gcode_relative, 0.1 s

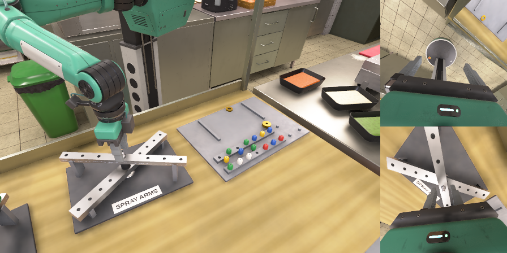R 445 -655 110, 1 0 -100, -52 85 0, 36. L 370 26 353, 1 0 -100, 0 -100 0, 110. Base. Camera 823 -899 549, -42 64 -65, 83 56 1

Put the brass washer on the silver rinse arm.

T1 G91 G1 X1.2 Y6.6 Z5.5
T2 G91 G1 X-0.3 Y0.2 Z0.1
